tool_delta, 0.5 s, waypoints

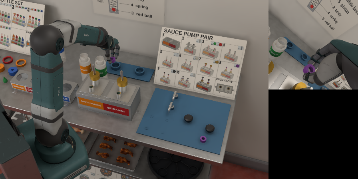R -136 1073 1261, 1 100 0, 39 0 92, 21, tips 15 27 125, 21 63 126, 4 63 125. Base. Camera 1350, -2 71 70, 100 3 0

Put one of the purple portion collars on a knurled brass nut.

R587478517501501481485t501507499i500495499m500498499 B500500500
